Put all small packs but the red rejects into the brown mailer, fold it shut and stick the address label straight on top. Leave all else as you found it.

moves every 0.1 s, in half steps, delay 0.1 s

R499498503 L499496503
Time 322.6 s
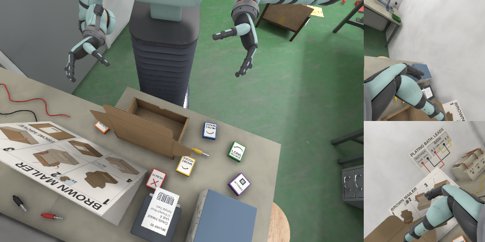C564 R446610340551506414414505450080t513490603i518589604m503590605e412655435 L535580333429509430433459562081t513510603i518411604m503411605e618573402

R499496503
R499494503e504510488 L499494503e499504498
Re507522478 Le499510498
Re509530471 L499496503e501514496
Re510532469 L499496503e499516496
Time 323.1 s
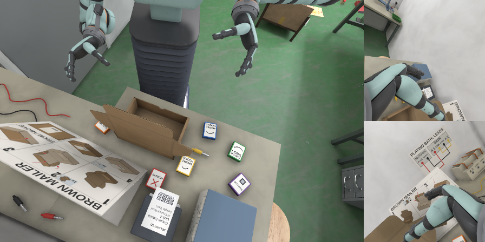C564 R446610340551506414414505450080t513490603i518589604m503590605e412657433 L535580333429510430433459562081t513510603i518411604m503411605e618574402

R499496503e511530471 L499496503e499514496
R499498503e509524476 L499496503e499512496
Re505512485
hold
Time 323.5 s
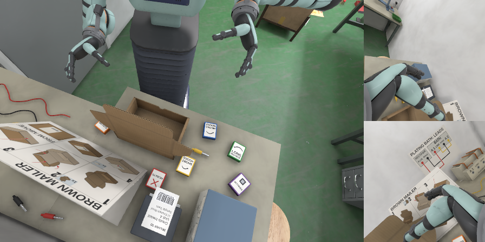C564 R445610340551506414414505450080t513490603i518589604m503590605e415664427 L535580333429510430433459562081t513510603i518411604m503411605e618577401

hold
hold
hold
hold
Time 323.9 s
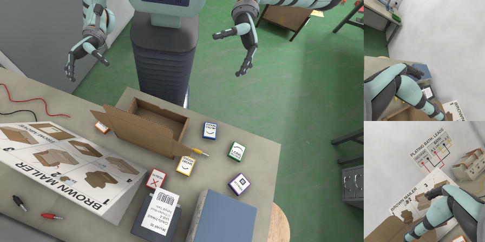C564 R445610340551506414414505450080t513490603i518589604m503590605e415664427 L535579333429509430433459562081t513510603i518411604m503411605e618577401

Le499490503
Le498466511
Le498452518
Le495458515
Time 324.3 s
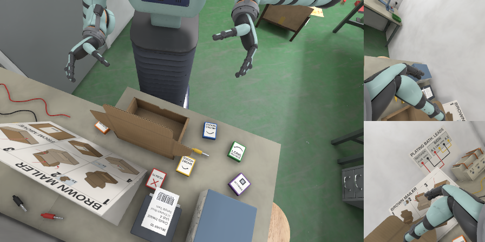C564 R446610340551506414414505450080t513490603i518589604m503590605e415664427 L535580333429509430433459562081t513510603i518411604m503411605e618574402

Le494462513
Le492460513
Le492462513
Le491466512
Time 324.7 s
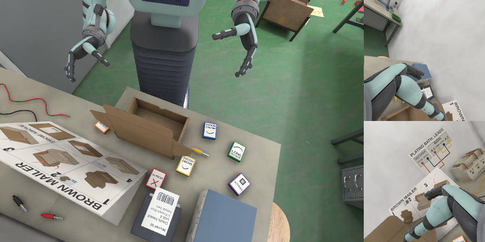C564 R445610340551506414414505450080t513490603i518589604m503590605e415664427 L535580333429509430434459562081t513510603i518411604m503411605e616562406

Le491468510
Re514504504 Le492472507
Re542514511
R501498502e563516516
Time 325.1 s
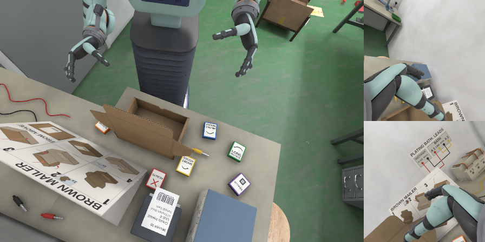C564 R445610340551506414414505450080t513490603i518589604m503590605e416664427 L535580333429509430434459562081t513510603i518411604m503411605e615557408

Re567514517
R509478501489498518500t500505501i500495501m500495500e528504501 L494478496488504508500t500495501i500505501m500505500
R523450500474496547500e462488475 L485448486468510524500
R537430504460494573500t500504501i500495501m500495500e417472455 L469422490451522536500t500496501i500505501m500505500
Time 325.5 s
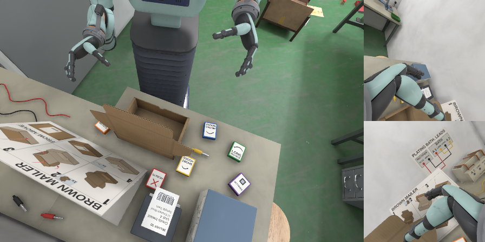C564 R447607340551507414415493449080t513492604i518586605m503587605e423666427 L534576332427501432437460567081t513508604i518414605m503413605e615558408

R546420509451496591500t500505500i500496500m500495500e395454443 L452406502439540538500t500495500i500504500m500505500
R552420516447500597500t500505501i500498501m500499500e394440439 L438426528439560525500t500495501i500503501m500501500
R555428523444504596500t500515501i500492501m500496500e401426441 L426466555446574504500t500485501i500509501m500504500
R557438529442508594500t500502500i500499500m500499500e411418444 L431516562461574480500t500498500i500501500m500501500
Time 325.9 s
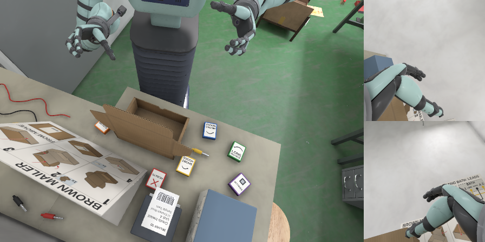C564 R456593341546510412439432460072t513497605i518582606m503583605e407657417 L524559334416463461467478592072t513503605i518418606m503418605e616563406

R558446533438512596500t500510501i500493500m500495500e418410446 L443564556479564457500t500491501i500506500m500505500
R554456534437514592500t500494499i500503499m500499500e429404453 L463596538492546446500t500506499i500496499m500501500
R550466535435516588500e439404460 L482608521499528441500
R549476538433520587500e450402465 L499612504504514439500e509544495
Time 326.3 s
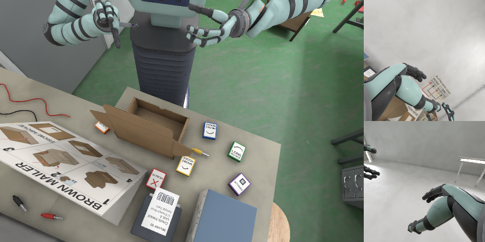C564 R469581347533498406502400503060t513505606i518577606m503579605e390639406 L512572347402484510511498599061t513495606i518423606m503421605e618570404

R549486538430522586500e458400470 L518612490507504440500m500499500e509546497
R547496537428522584500e464398476 L534608482507494442500e504520499
R542504534423524582500e469402483 L546600473506486443500
R535514532420522581500e476408491 L558590465504478446500
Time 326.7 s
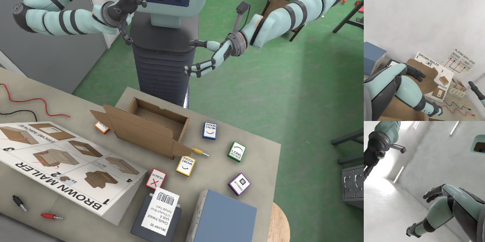C564 R479577354527468409564436542069t513499605i518580605m503580605e381618399 L515599345405527515512488599069t513501605i518419605m503420605e619577404

R529522528419522579500e480412496 L568580459501472449500
R521530522417520578500e484416501 L579568453498468452500
R514538516414518576500e486424507 L589556450494464453500
R505544509416516574500e487428511 L585542453490464459500
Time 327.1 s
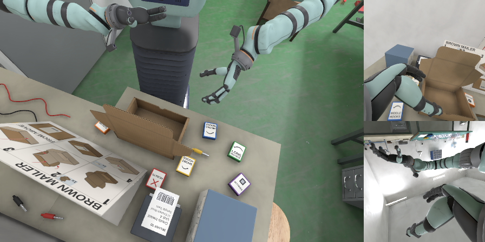C564 R487582361542438434589514543069t513498604i518581605m503580605e376599398 L531619334420560498487487598070t513502604i518419605m503420605e620577405

R497546503416514574500e488432515 L572524462489468470500
R487550498416512576500e491440518 L548514475491476480500
R476548491421510572500e489454523 L520502491
R467548484423506571500e483488529 L503498501e499498496
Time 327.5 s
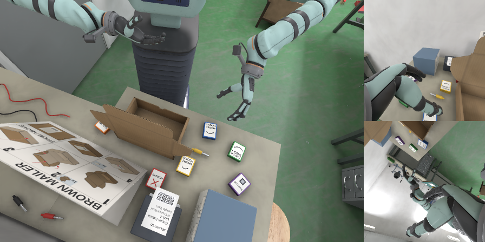C564 R487593362574440470564577502069t513498604i518581605m503580605e373585401 L547626324439576476463499593070t513502604i518419605m503420605e620578405

R452550477421504576500e484482533 Le498498494
R436552469423502582500e483464536
R424544463426500585500
R410540459429500588500
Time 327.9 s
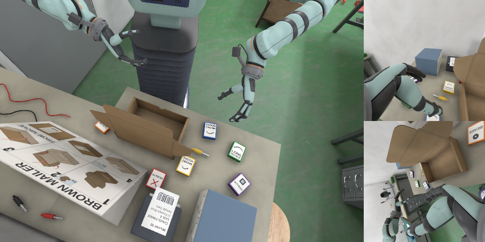C564 R477606358598482492512585449069t513498604i518581605m503580605e369579409 L548626324440576475462500593070t513502604i518419605m503420605e620578405

R396530458435500588500
R388518459443502586500
R381506463453502584500
R386498470461504577500
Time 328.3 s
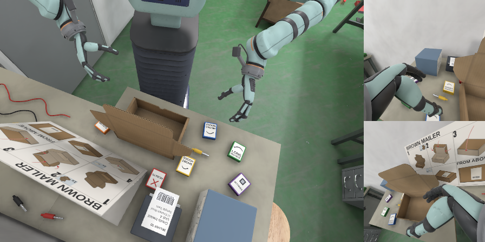C564 R454616348589543486467541415069t513498604i518581605m503580605e367571420 L548626324440576475462500593070t513502604i518419605m503420605e620578405

R405494478473504562500
R431492486482504545500
R466494495491502522500
hold
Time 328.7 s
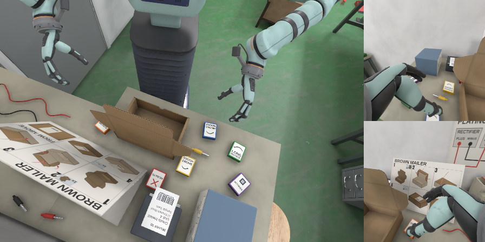C564 R431616342559575471454502411069t513498604i518581605m503580605e365568428 L548626324440576475462500593070t513502604i518419605m503420605e620578405

hold
R503498501500500500500
hold
hold
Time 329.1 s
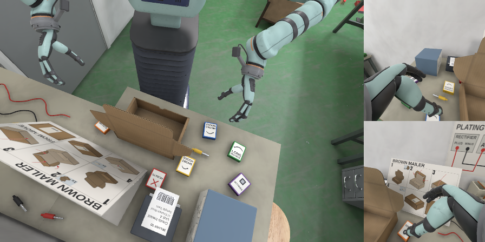C564 R430616342557577470454500411069t513498604i518581605m503580605e365568428 L548626324440576475462500593070t513502604i518419605m503420605e620578405

L499494504
hold
hold
hold
B499505495
